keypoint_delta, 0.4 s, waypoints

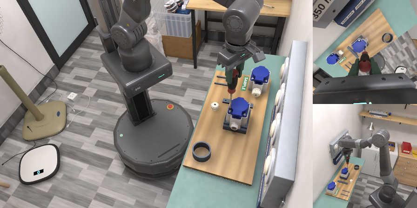R 159 652 623, 0 100 0, -84 0 -55, 31. Base. Camera 1750, -11 77 63, 99 15 0

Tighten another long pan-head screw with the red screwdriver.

R499500500460500492541500508 B500500500
